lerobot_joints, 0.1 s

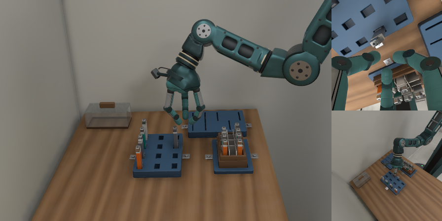R joints -29 18 95 29 -84 138, 436 261 112, -2 0 -100, -25 -97 0, 23, tips 0 -20 153, 17 10 153, -17 10 152. Torso joints 732. Base. Camera -398 1017 686, 69 -57 -44, -66 -75 -6
{"j1.pos": -29.2, "j2.pos": 18.0, "j3.pos": 95.1, "j4.pos": 28.6, "j5.pos": -84.5, "j6.pos": 138.4, "grip.pos": 16, "thumb_x.pos": 0.0, "thumb_y.pos": -20.1, "thumb_z.pos": 152.8, "index_x.pos": 17.2, "index_y.pos": 9.9, "index_z.pos": 152.5, "middle_x.pos": -17.4, "middle_y.pos": 10.0, "middle_z.pos": 152.1, "t1.pos": 731.7, "forward.pos": 0.0, "left.pos": 0.0, "turn_left.pos": 0.0}

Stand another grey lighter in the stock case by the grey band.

{"j1.pos": -30.4, "j2.pos": 21.3, "j3.pos": 88.7, "j4.pos": 27.6, "j5.pos": -80.5, "j6.pos": 137.3, "grip.pos": 16, "thumb_x.pos": 0.0, "thumb_y.pos": -20.0, "thumb_z.pos": 152.8, "index_x.pos": 17.1, "index_y.pos": 9.9, "index_z.pos": 152.3, "middle_x.pos": -17.8, "middle_y.pos": 9.7, "middle_z.pos": 152.1, "t1.pos": 731.7, "forward.pos": -0.2, "left.pos": 0.0, "turn_left.pos": 0.0}
